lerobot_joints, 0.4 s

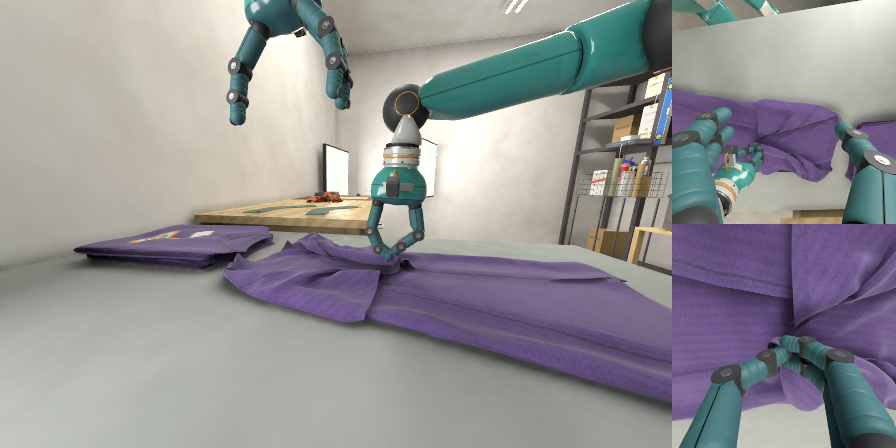R joints 104 91 -81 115 97 -75 3, 470 -310 48, 4 4 -100, 71 70 5, 0, tips 0 -2 140, 12 4 143, -12 5 144. L joints 146 19 -86 59 -53 101 112, 444 -119 259, -14 6 -99, 76 65 -6, 115, tips 0 67 145, 12 -65 146, -12 -65 147. Torso joints 387. Base. Head -28 10. Camera 178 -44 168, 87 -46 -17, -47 -88 0
{"right_j1.pos": 103.5, "right_j2.pos": 90.7, "right_j3.pos": -81.4, "right_j4.pos": 114.7, "right_j5.pos": 96.5, "right_j6.pos": -74.6, "right_j7.pos": 2.9, "right_grip.pos": 0, "right_thumb_x.pos": 0.0, "right_thumb_y.pos": -2.3, "right_thumb_z.pos": 140.1, "right_index_x.pos": 11.5, "right_index_y.pos": 3.8, "right_index_z.pos": 143.1, "right_middle_x.pos": -11.5, "right_middle_y.pos": 5.2, "right_middle_z.pos": 143.6, "left_j1.pos": 146.2, "left_j2.pos": 19.4, "left_j3.pos": -85.9, "left_j4.pos": 58.7, "left_j5.pos": -53.2, "left_j6.pos": 101.1, "left_j7.pos": 111.9, "left_grip.pos": 91, "left_thumb_x.pos": 0.0, "left_thumb_y.pos": 66.6, "left_thumb_z.pos": 145.4, "left_index_x.pos": 11.5, "left_index_y.pos": -65.1, "left_index_z.pos": 146.5, "left_middle_x.pos": -11.5, "left_middle_y.pos": -65.1, "left_middle_z.pos": 146.8, "t1.pos": 386.9, "forward.pos": 0.0, "left.pos": 0.0, "turn_left.pos": 0.0, "pan.pos": -28.0, "tilt.pos": 10.1}

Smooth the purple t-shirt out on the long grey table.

{"right_j1.pos": 103.5, "right_j2.pos": 89.8, "right_j3.pos": -81.1, "right_j4.pos": 116.6, "right_j5.pos": 95.8, "right_j6.pos": -74.6, "right_j7.pos": 5.9, "right_grip.pos": 0, "right_thumb_x.pos": 0.0, "right_thumb_y.pos": 17.6, "right_thumb_z.pos": 127.0, "right_index_x.pos": 11.5, "right_index_y.pos": -13.0, "right_index_z.pos": 134.0, "right_middle_x.pos": -11.5, "right_middle_y.pos": -13.6, "right_middle_z.pos": 133.4, "left_j1.pos": 146.2, "left_j2.pos": 19.4, "left_j3.pos": -85.9, "left_j4.pos": 58.7, "left_j5.pos": -53.2, "left_j6.pos": 101.1, "left_j7.pos": 112.0, "left_grip.pos": 91, "left_thumb_x.pos": 0.0, "left_thumb_y.pos": 66.5, "left_thumb_z.pos": 145.5, "left_index_x.pos": 11.5, "left_index_y.pos": -65.2, "left_index_z.pos": 146.5, "left_middle_x.pos": -11.5, "left_middle_y.pos": -65.2, "left_middle_z.pos": 146.8, "t1.pos": 386.8, "forward.pos": -0.1, "left.pos": -0.1, "turn_left.pos": 0.0, "pan.pos": -27.9, "tilt.pos": 10.1}
